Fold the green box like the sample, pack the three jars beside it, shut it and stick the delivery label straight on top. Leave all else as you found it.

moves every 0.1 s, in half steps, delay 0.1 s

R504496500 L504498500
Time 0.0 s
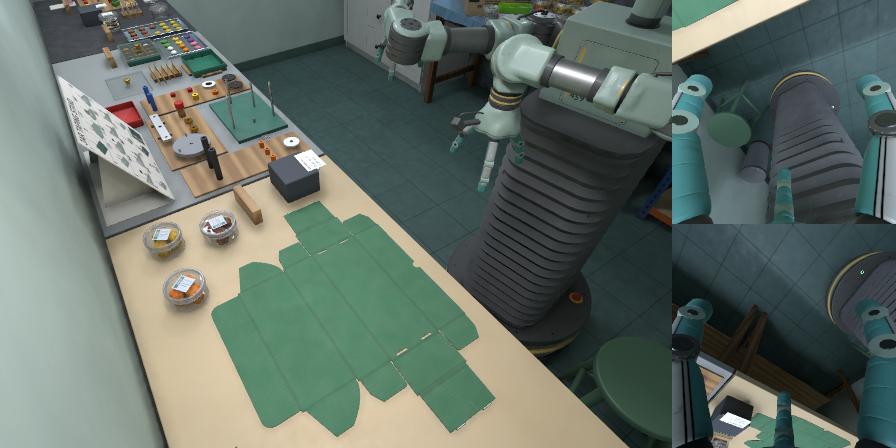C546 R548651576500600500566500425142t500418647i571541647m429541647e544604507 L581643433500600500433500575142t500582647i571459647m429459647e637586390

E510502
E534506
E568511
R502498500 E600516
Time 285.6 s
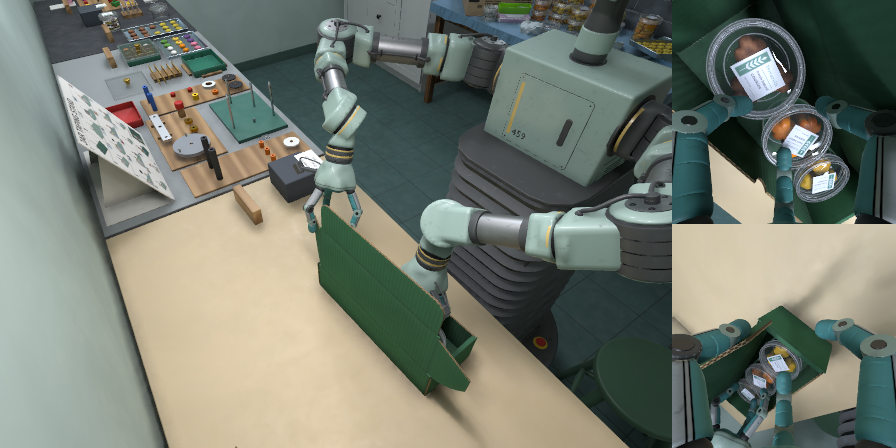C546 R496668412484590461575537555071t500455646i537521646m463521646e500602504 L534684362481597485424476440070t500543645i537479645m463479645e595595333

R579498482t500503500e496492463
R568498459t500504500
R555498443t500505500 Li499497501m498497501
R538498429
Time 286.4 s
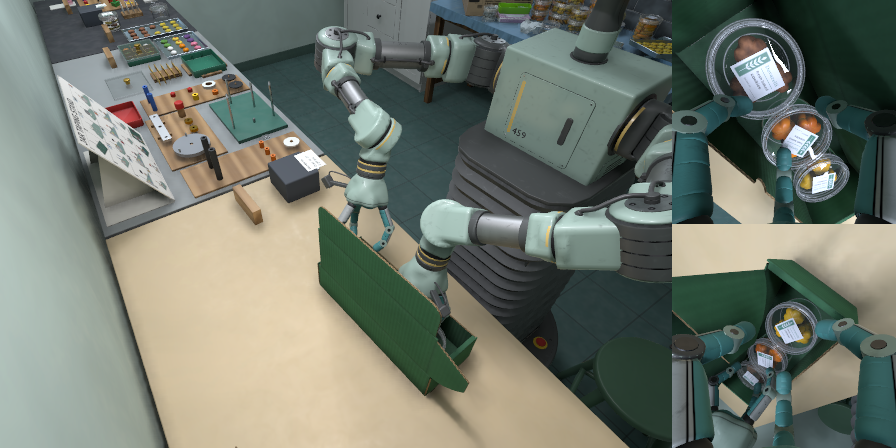C546 R509668397484591461575537555068t500460645i537521646m463521646e499601488 L534684362481597485424476440070t500543645i537479645m463479645e595594333

R471498440t500498501
R476498461t500497501
Rt500497501
Rt500496501
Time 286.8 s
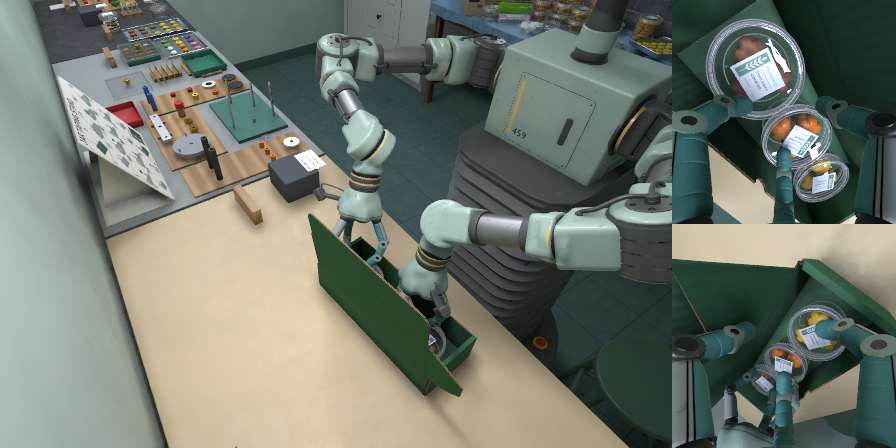C546 R505668389484591461575537555068t500460645i537521646m463521646e500602479 L534684362481597485424476440070t500543645i537478645m463478645e595594333

R498498496
Rt500495500
Rt500495500 Li500497502
Rt500495500
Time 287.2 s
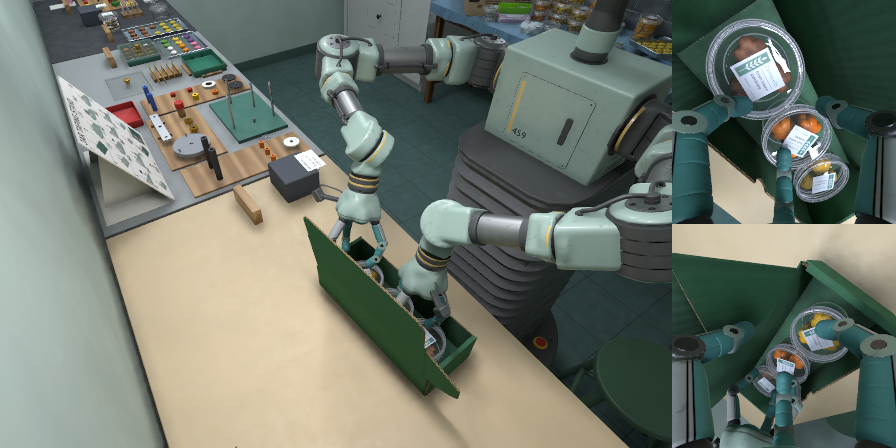C546 R505668388484591461575537555069t500459645i537521646m463521646e500602479 L534684362481597485424476440070t500543645i537478645m463478645e595594333

Lm498497502
Rt500495501
hold
hold
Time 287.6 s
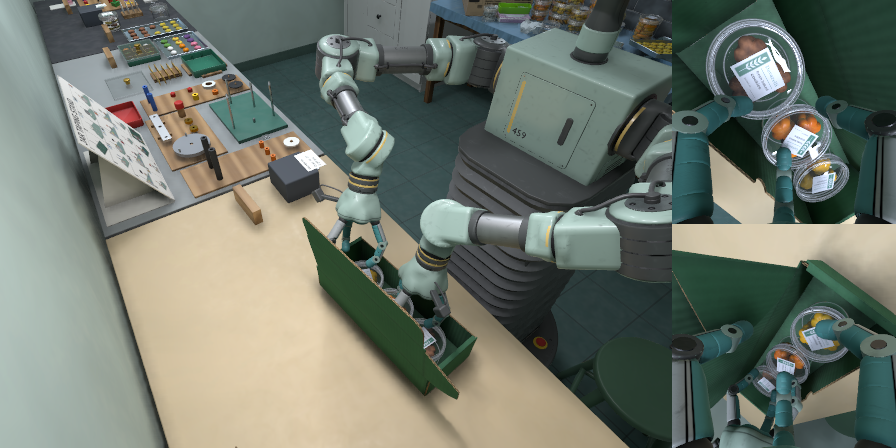C546 R505668388484591461575537555070t500457645i537521646m463521646e500602479 L534684362481597485424476440070t500543645i537479646m463478646e595594333

Rt500496500
Lm497497501
R504498505 Li500497501
R527498528
R550498557e497488539
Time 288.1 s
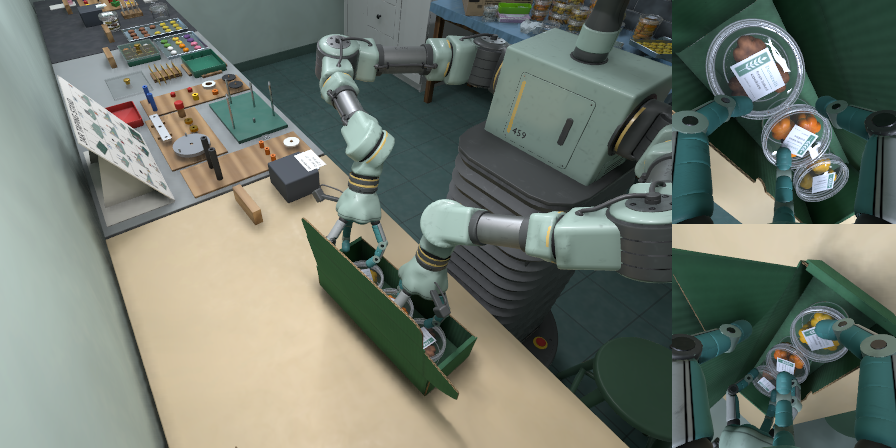C546 R505668388484591461575537555070t500456645i537521646m463521646e500602479 L534684362481597485424476440070t500543645i537478646m463478646e595594333

R567496589
R570494603 Li501497501
R551492580t500500501 Lm497497501
Rt500502500
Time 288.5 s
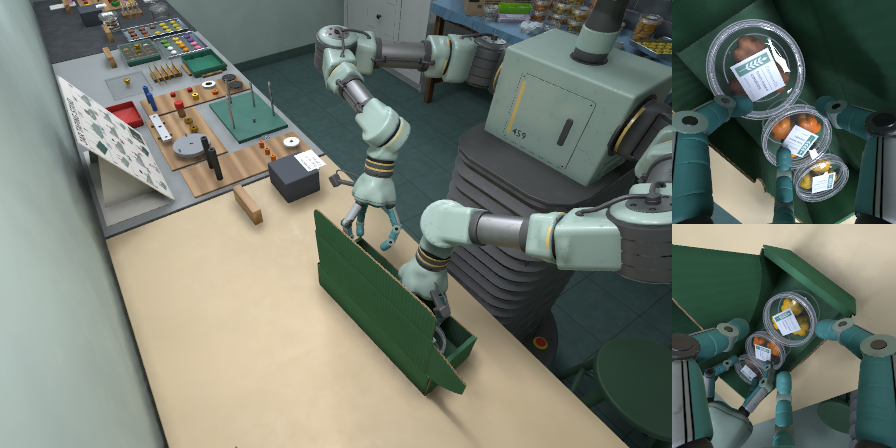C546 R515667403483590460575538554072t500454646i537521646m463521646e499600490 L534684362481597485424476440070t500543645i537479646m463478646e595594333

R512498518t500503500
hold
Rt500502500 Lm497497501
hold
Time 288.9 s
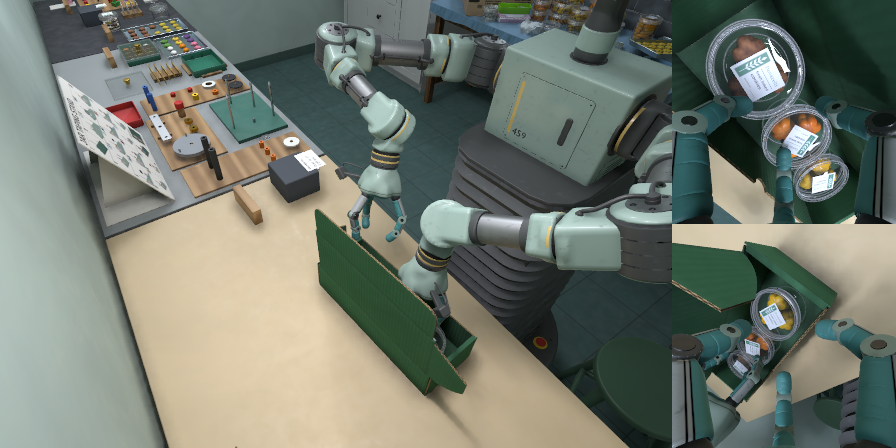C546 R517667405484590461575537555070t500456646i537521646m463521646e499600491 L534684362481597485424476440070t500543645i537478645m463478646e595594333

hold
hold
Li501497501
L506506499
L510472497499500502500i502497501
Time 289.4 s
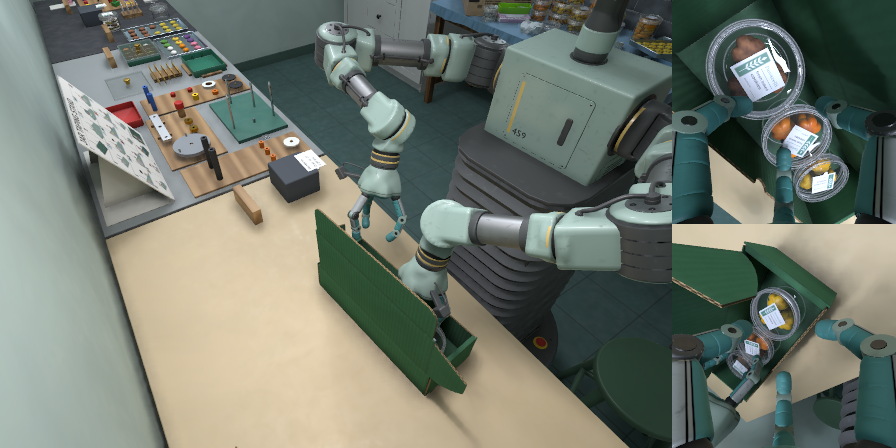C546 R517667405484591461575537555070t500457646i537521646m463521646e499600491 L534684362481597485424476440070t500543645i537479645m463478645e595594333

L520438492499500504500
L548422477504502512500m498498500
R506498492502500501500 L579426465505502521500i500501499m501502499
R509504460513502502500 L606448450507504525500i499502499m502502499
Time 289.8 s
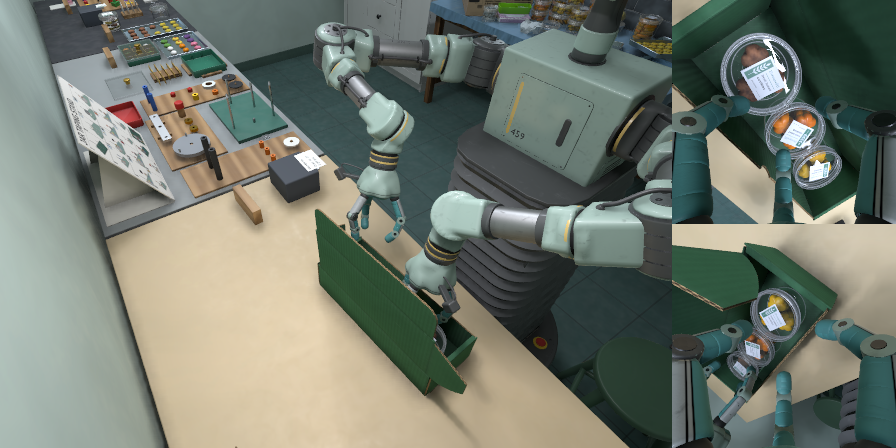C546 R516667405484591461575537555070t500457646i537521646m463521646e499600491 L539675359477596487425473440074t500543645i538476646m460476646e604589328

R510514419525504503500 L618462443508504527500e664500422
R511524390532504503500 L616474432509504526500m502501500e676512430
R511532380535504502500 L606480423508502523500i500501500m501501500e678520444
R508538401529504503500 L588484410506502516500e668522459
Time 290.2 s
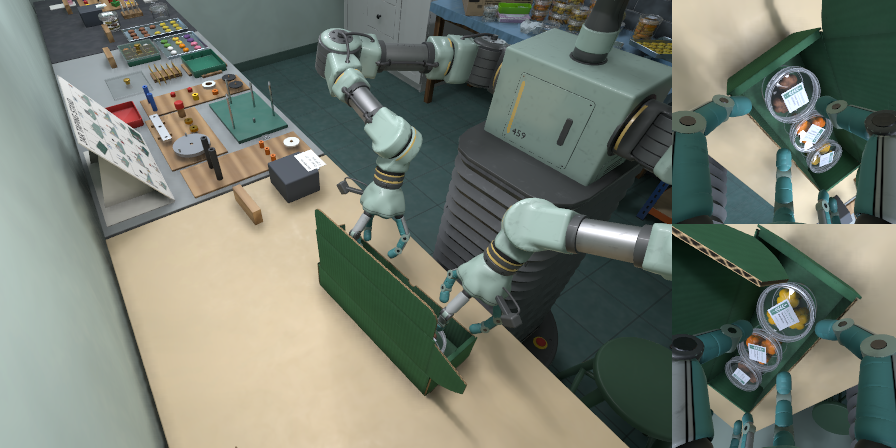C546 R517671391482595475576529558070t500457646i537521646m463521646e502598469 L556670349463592491428465440071t500543645i538478645m462478646e632589316

R508544430520504502500 L571484398504502512500e648522477
R505550462512502501500 L555484390e627522486
R500552483 L537484384e595528493
R498556496 L505488389e547524496
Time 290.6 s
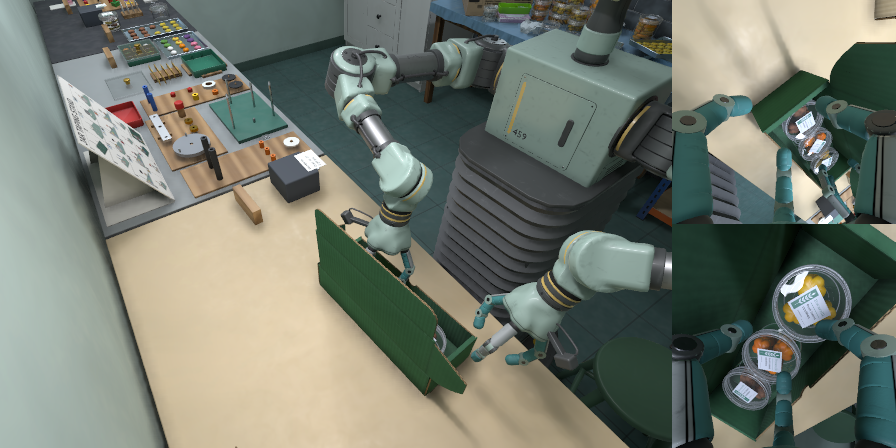C546 R518679382482597485576524560070t500457646i537521646m463521646e507601455 L566667331458590493430462440071t500543645i538478645m462478646e654593313

R497552500 L471494399e498520496
R499538502 L437498419e448510498
L417500447e420504500
L411502494e406494505
